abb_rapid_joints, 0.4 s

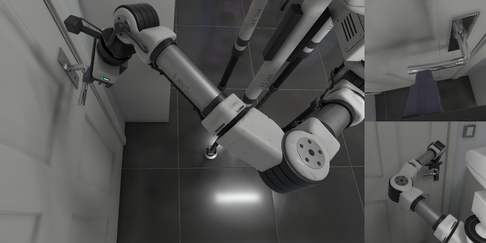R joints 45 107 83 91 101 72 -51, 219 -664 1092, 1 -59 -80, -100 -1 -1, 0. Torso joints 632. Camera 544 -482 1622, -37 7 -93, 2 100 7
MoveAbsJ [44.9,107.2,83.2,90.8,100.5,72.3,-50.8], vmax, fine, tool0;
g_MoveTo 0.0;
Set_torso [631.9];

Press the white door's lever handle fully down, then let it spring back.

MoveAbsJ [47.4,103.8,86.7,85.4,100.4,71.4,-47.0], vmax, fine, tool0;
